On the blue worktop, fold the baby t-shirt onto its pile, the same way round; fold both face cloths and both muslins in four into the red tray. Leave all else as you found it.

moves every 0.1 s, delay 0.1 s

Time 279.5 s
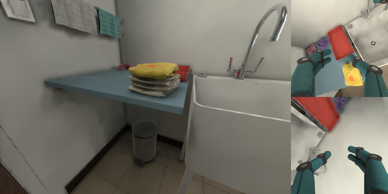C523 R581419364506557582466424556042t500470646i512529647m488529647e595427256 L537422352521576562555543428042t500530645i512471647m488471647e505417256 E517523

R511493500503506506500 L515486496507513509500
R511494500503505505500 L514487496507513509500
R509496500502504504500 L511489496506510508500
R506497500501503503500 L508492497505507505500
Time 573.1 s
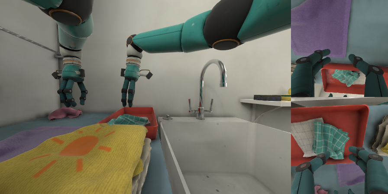C503 R483508347488599497495496400046t500468646i512531646m488531647e541465296 L430509348510599497504503600045t500532645i512469646m488470646e465457288 E497503

B501519500
B502524501
B503529501
B503532500
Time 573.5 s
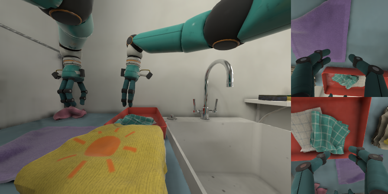C503 R483508347488599497495496400046t500468646i512531646m488531647e542465296 L430509348510599497504503600045t500532645i512469646m488470646e465457288 E497503

B503534500
B503534501
B503534501
B502532500
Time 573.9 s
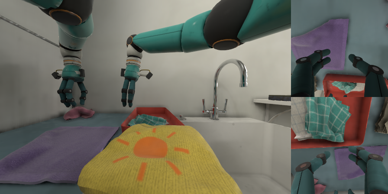C503 R483508347488599497495496400046t500468646i512531646m488531647e542465296 L430510348510599497504503600045t500532645i512469646m488470646e465457288 E497503

B502529500
B502525500
B502520500
B501514500
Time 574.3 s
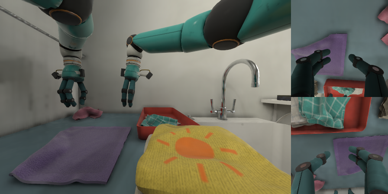C503 R483508347488599497495496400046t500468646i512531646m488531647e542465296 L430510348510599497504503600045t500532645i512469646m488470646e466457288 E497503

B501507500
hold
hold
hold
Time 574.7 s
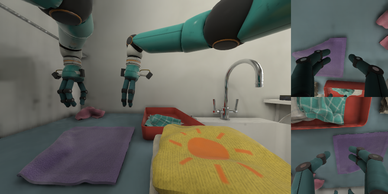C503 R483508347488599497495496400046t500468646i512531646m488531647e542464296 L430510348510599497504503600045t500532645i512469646m488470646e465457288 E497503

hold
hold
R500505500 L500505500
R500510501 L501510501
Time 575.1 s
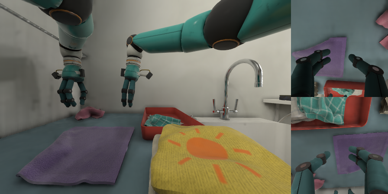C503 R483509347488599497495496400046t500468646i512531646m488531647e542465296 L430510348510599497504503600045t500532645i512469646m488470646e465457288 E497503

R499517502499500500500 L501517501499500501500
R497520502499500499500 L500521501
R497522502499500499500 L499523502499500501500
R498522502499500500500 L500522502499500501500
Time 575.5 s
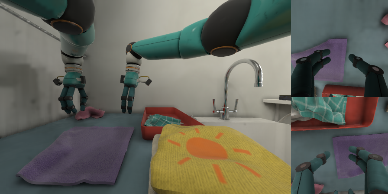C503 R482517347489599496495495400046t500468646i512531646m488531647e540469296 L430519349509599495504504600045t500532645i512469646m488470646e466462289 E497503

R499523502498500500500 L501523501499501502500
R498523502 L501522501499501502500
R498523502499500499500 L500522502499500501500
R498521502 L499522502499500501500e497509501
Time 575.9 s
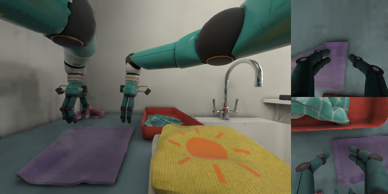C503 R481526348489599493495493400046t500468646i512531646m488531647e537473296 L430527349507600494505506600045t500532645i512469646m488470646e466467289 E497503

R498518501 L499518501
R499513501499500500500 L500512501
R500506501 L501507500
R499501500
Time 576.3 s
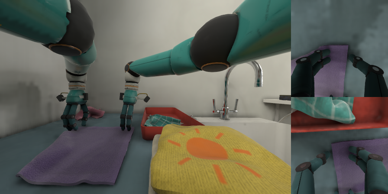C503 R481533349490599492495491401046t500468646i512531646m488531647e534477294 L430534349506600493505507600045t500532645i512469646m488470646e465470290 E497503

hold
hold
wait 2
R501500501
hold
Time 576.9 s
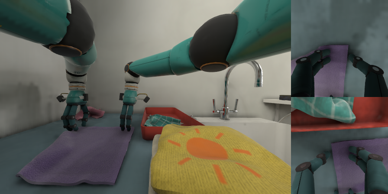C503 R481533349490599492495491400046t500468646i512531646m488531647e533477294 L430534349506600493505507600045t500532645i512469646m488470646e465471290 E497503

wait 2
R500501500 L500501500
L501502500
R500502500
hold
